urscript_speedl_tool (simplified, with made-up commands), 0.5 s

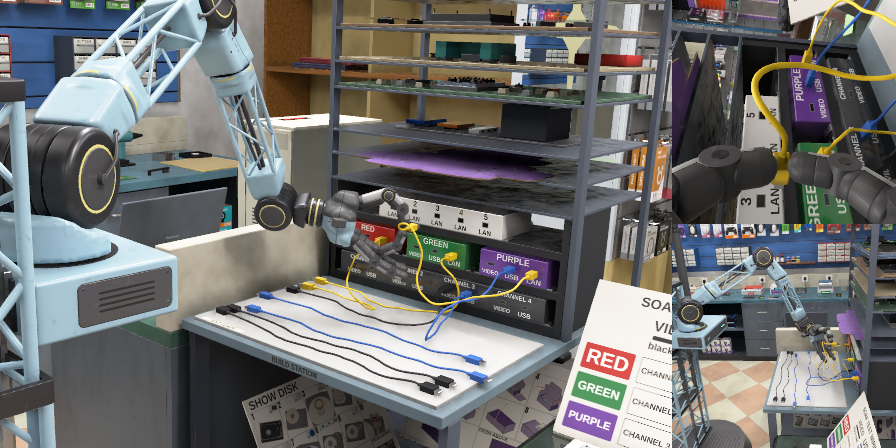R 159 382 1626, 99 13 -9, -13 99 -3, 6, tips 0 -17 158, 30 95 176, 0 13 160, -30 95 176. Base. Camera 579, 1 23 97, 100 -3 0

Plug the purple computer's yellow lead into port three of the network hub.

speedl(in_tool([-0.074, -0.023, 0.047, 0.02, 0.16, 0.04]), a=5)
rq_move(255)
set_thumb([0.000, -0.004, 0.002])
set_index([0.000, 0.000, 0.000])
set_middle([0.000, 0.008, 0.005])
set_ring([0.000, -0.002, 0.002])
set_base([0.000, 0.000, 0.000])
